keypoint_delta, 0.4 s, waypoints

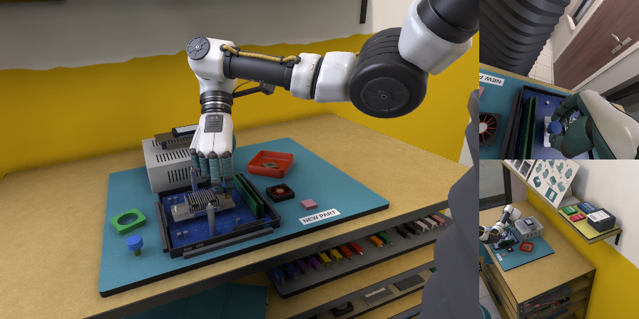R -47 286 506, 0 100 0, -11 0 -99, 17, tips 14 28 124, 25 61 126, 6 61 125, -10 40 63, -21 40 56. Base. Camera 356, -3 42 91, 100 7 0

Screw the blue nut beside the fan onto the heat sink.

R501501501513499476486499523t503514497i498490497m500494497r500500496l500501497 B500500500
